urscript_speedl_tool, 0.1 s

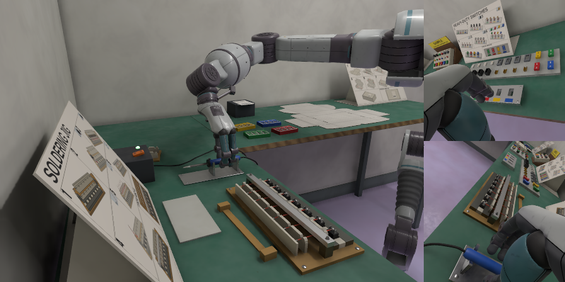R 25 325 794, 0 100 0, 31 0 -95, 35, tips 21 30 153, 34 86 154, 9 86 154. L 443 140 330, 0 100 0, 52 0 85, 119, tips 22 14 152, 30 -130 154, 6 -130 154. Camera 1174, -1 32 95, 100 3 0

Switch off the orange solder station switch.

speedl(in_tool([0.000, 0.000, -0.040, 0.00, 0.00, 0.00]), a=5) # right
rq_move(179) # right
set_thumb([-0.001, 0.002, 0.009]) # right
set_index([0.000, 0.000, 0.000]) # right
set_middle([0.000, 0.000, 0.000]) # right
speedl(in_tool([0.000, 0.000, 0.000, 0.00, 0.00, 0.00]), a=5) # left
rq_move(0) # left
set_thumb([0.000, 0.000, 0.000]) # left
set_index([0.000, 0.000, 0.000]) # left
set_middle([0.000, 0.000, 0.000]) # left
